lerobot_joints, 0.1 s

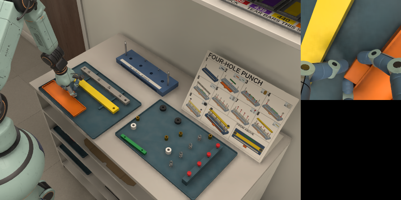R joints -26 42 122 -79 7 -75, 405 179 22, 20 -1 -98, -98 1 -20, 28, tips 0 -13 141, 23 6 145, -27 10 145. Torso joints 319. Base. Camera -118 -868 1125, 49 48 -73, 70 -71 0
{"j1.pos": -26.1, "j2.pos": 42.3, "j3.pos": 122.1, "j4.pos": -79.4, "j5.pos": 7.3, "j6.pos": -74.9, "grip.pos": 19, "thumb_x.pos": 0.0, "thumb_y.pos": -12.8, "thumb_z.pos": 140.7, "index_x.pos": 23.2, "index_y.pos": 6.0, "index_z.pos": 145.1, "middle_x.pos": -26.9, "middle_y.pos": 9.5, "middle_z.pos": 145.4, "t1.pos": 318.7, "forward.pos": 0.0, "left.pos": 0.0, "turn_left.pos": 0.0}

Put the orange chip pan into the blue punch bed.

{"j1.pos": -26.2, "j2.pos": 42.3, "j3.pos": 122.1, "j4.pos": -79.7, "j5.pos": 7.5, "j6.pos": -74.6, "grip.pos": 6, "thumb_x.pos": 0.0, "thumb_y.pos": -5.8, "thumb_z.pos": 137.3, "index_x.pos": -5.0, "index_y.pos": -3.2, "index_z.pos": 129.4, "middle_x.pos": 2.0, "middle_y.pos": -0.8, "middle_z.pos": 130.3, "t1.pos": 318.7, "forward.pos": -0.1, "left.pos": 0.0, "turn_left.pos": 0.0}
